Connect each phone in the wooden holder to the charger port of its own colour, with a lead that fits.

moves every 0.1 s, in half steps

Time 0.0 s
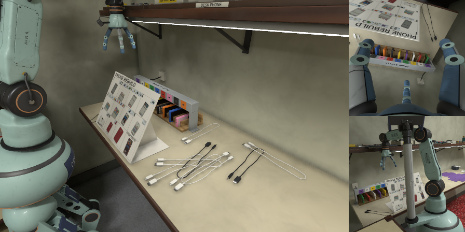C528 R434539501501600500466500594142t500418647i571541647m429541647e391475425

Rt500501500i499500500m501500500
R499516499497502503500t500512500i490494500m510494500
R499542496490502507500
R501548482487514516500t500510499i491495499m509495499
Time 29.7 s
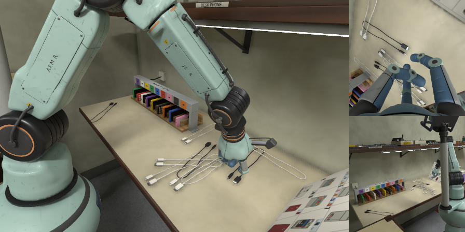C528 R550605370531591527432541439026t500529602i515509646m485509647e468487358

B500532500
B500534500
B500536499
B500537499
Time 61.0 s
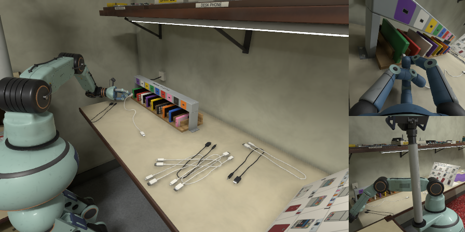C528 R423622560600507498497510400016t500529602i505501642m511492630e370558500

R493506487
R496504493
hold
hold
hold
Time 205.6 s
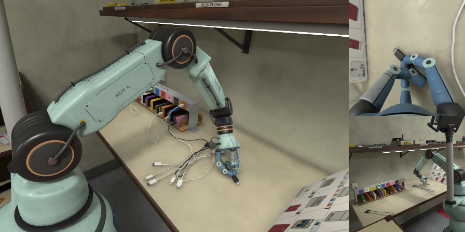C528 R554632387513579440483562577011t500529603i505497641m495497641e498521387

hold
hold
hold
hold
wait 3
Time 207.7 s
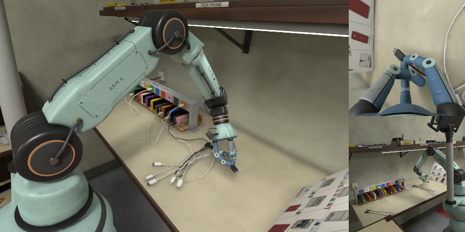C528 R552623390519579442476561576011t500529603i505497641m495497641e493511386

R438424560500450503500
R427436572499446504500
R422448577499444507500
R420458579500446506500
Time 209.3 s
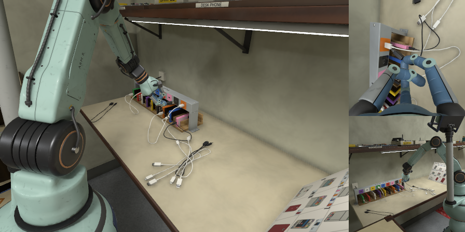C528 R486596465558580515424560474011t500529603i505497641m495497641e447488389

R440510595500456494500
R450516594500456494500
R471524581500462494500
R494526564499472493500
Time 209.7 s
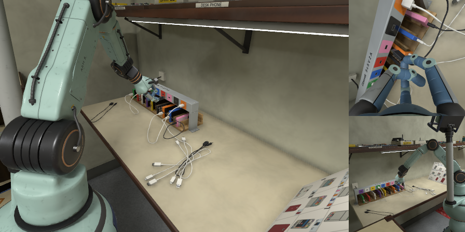C528 R477599484555578530438562453011t500529603i505497641m495497641e444494398

R512524545499484496500
R520518531501494499500
R516510515
R507504504
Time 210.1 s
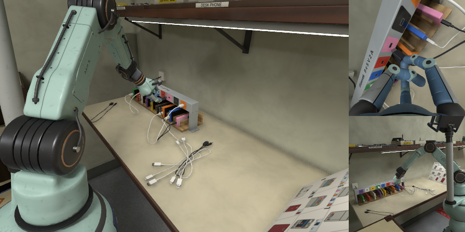C528 R480603490555577533441563450011t500529603i505497641m495497641e445499403

hold
R500500500
hold
hold
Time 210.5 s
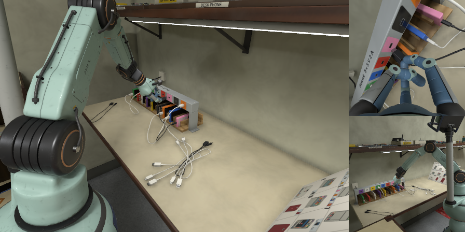C528 R480603490555577533441563450011t500529603i505497641m495497641e445499403

hold
R501500501483500489500
R500502503464500476500
R497504506457502472500
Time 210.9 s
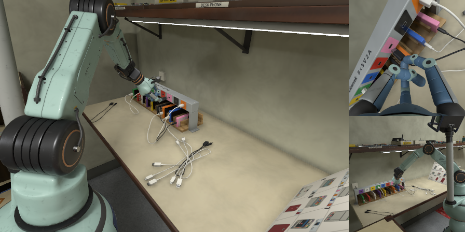C528 R481603490563575520447560440011t500529603i505497641m495497641e443502406

R497502506457502472500
R499502501459500474500
R499502501459500474500
R500502503460500472500
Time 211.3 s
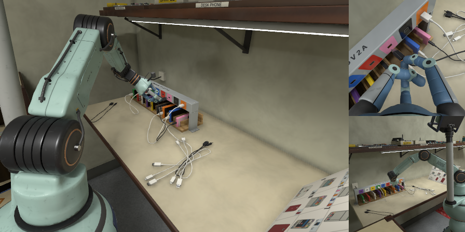C528 R481602490577564498457548423011t500529603i505497641m495497641e438515416

R500504503459500471500
R499504501457500472500
R499504501459500474500
R501504501463500475500
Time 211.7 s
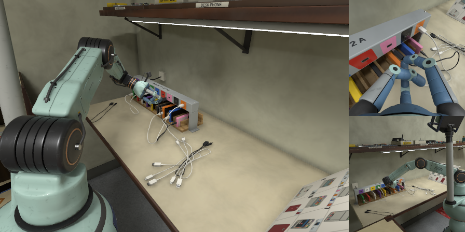C528 R481602490587545480465529411011t500529603i505497641m495497641e433532425

R501504501469500478500
R501502501479500485500
R500500500487500490500
R501500499494500494500
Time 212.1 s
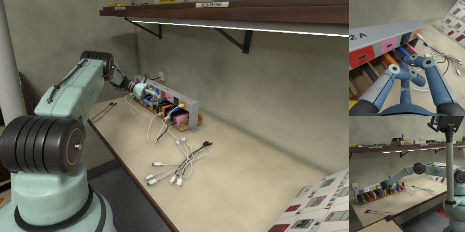C528 R481602490591533475467520408011t500529603i505497641m495497641e431543428

hold
hold
hold
hold
R500498500520500517500
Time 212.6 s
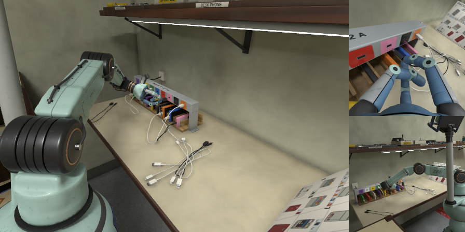C528 R481603490591532474467520408011t500529603i505497641m495497641e431544428

R501496499540500533500
R501492496549500539500
R501494496550500540500
R501494496550500540500
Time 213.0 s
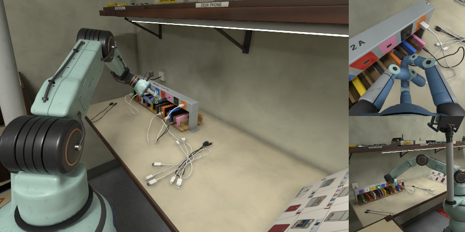C528 R481603490579560490460539417011t500529603i505497641m495497641e436522420

R504494496550502540500
R503496497551500542500
R503498497549500542500
R503496497543500536500
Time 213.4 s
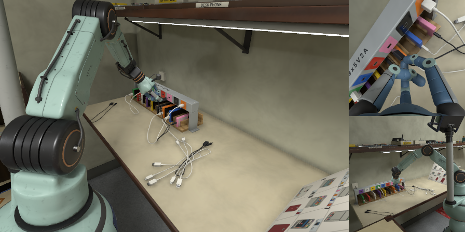C528 R481603490561578514448552433011t500529603i505497641m495497641e444504407

R503498497537500531500
R501500499526500522500
R501500499517500514500
hold
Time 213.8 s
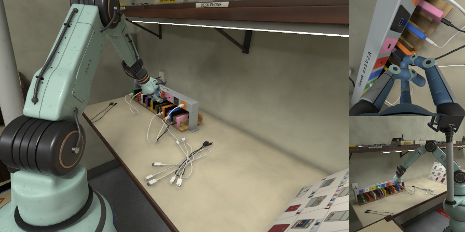C528 R481603490544583534436556447011t500529603i505497641m495497641e448497400

R500500500503498503500
hold
hold
hold
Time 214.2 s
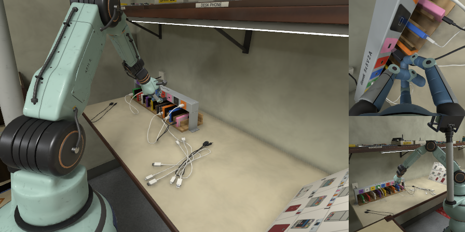C528 R481603490543583535436556447011t500529603i505497641m495497641e448496400

Ri496504502m504504502
Ri498505503m502505503
hold
Ri498502500
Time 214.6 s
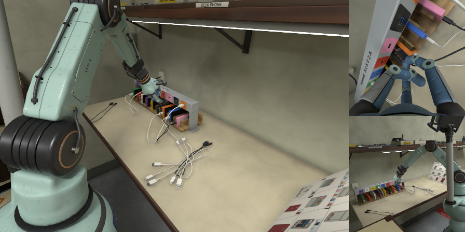C528 R481603490543583535436556447011t500529603i506502645m494502645e448496400

Rm502501499
hold
hold
hold
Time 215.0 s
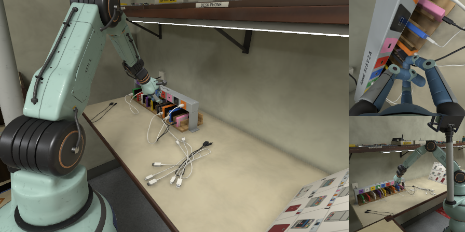C528 R481603490543583535436556447012t500529603i505502645m494503645e448496400

hold
hold
hold
R499500501484498485500
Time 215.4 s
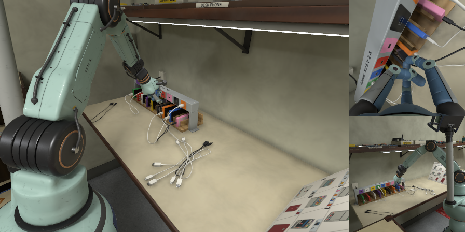C528 R481603490544583534437556446011t500529603i505502645m494503645e448497400

R496500504469496469500
R492500506464494462500
R493500504464494462500
R496500504463494461500
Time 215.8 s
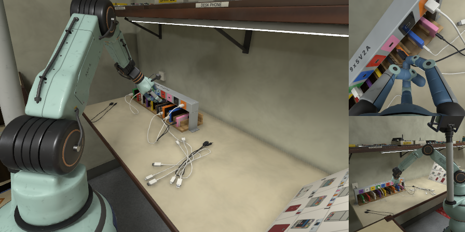C528 R481602490564575515455554429012t500529603i505502645m494503645e443504408

R496502504463492461500
R496502504464492462500
R496502504464494462500
R494502503464494462500
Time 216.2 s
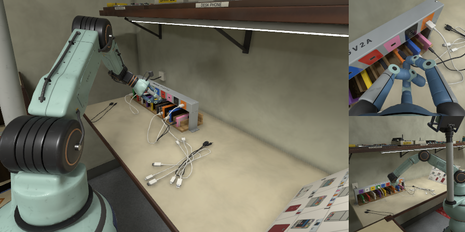C528 R480602491583556501472542413012t500529603i505502645m494503645e436516417

R496502504464494462500
R497502503467494465500
R499502501471494469500
R499502501481496479500
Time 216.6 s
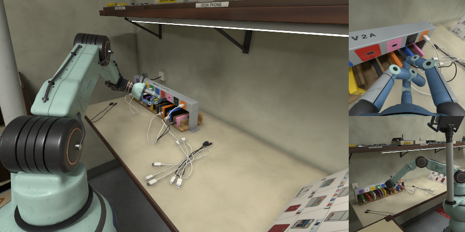C528 R480601491594535494484526405012t500529603i505502645m494503645e431529423

R499502501490498487500
R500500500494498494500
R500500500497500497500
hold
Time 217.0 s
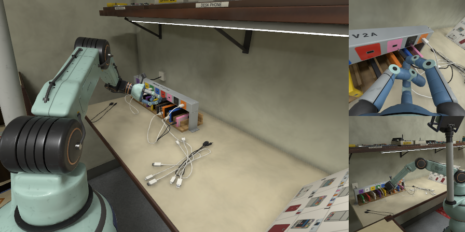C528 R480601491595531493486523404012t500529603i505502645m494503645e430532425

hold
hold
hold
R487500490507498510500
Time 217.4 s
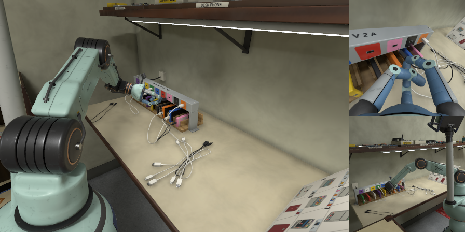C528 R479601491595531493486523404011t500529603i505502645m494503645e430532425

R474502481516496521500
R464504476524494529500
R462510476527494535500
R460518483533492543500
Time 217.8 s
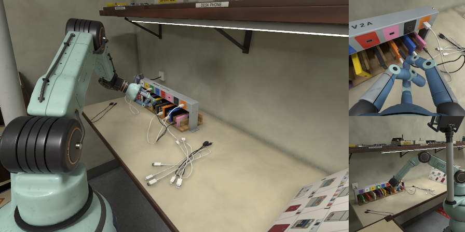C528 R471604487585552506484537409012t500529603i505502645m494503645e430518418

R460526486539490552500
R462532491543490556500
R463540495545490557500
R469546500543488556500
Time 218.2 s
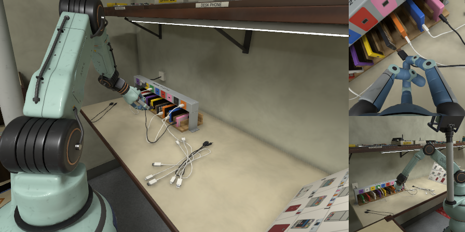C528 R463612486558575533472556422012t500529603i505502645m494503645e435503408

R473550505539488552500
R479552504530492541500
R482552504520494531500
R486548506510496518500
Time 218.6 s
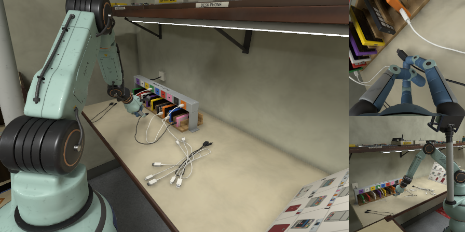C528 R457623487534579551460561432012t500529603i505502645m494503645e441502406

R490542504504498507500
R493534504
R496524504501500501500
R500514503
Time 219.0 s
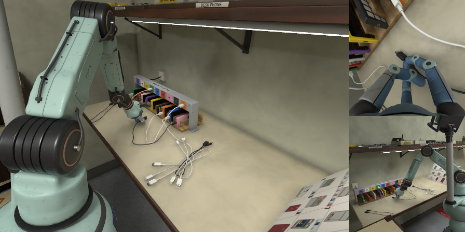C528 R456630488532579552459562433012t500529603i505502645m494503645e441506410

hold
hold
hold
hold
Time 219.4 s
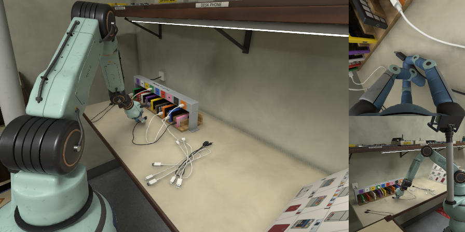C528 R456630488532579553459562433011t500529603i505502645m494503645e441507410

hold
Ri510506502m490507502
Ri514509501m486509501
Ri514509501m487508501
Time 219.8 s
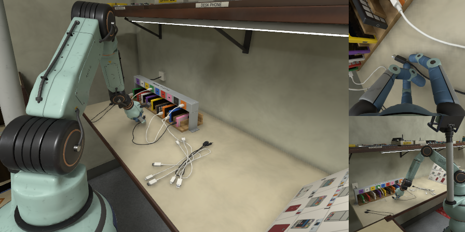C528 R456630488532579553459562433022t500529603i512507646m487507646e441507410

hold
Ri510506501m490507501
Ri512508502m488509501
Ri513510503m487511502
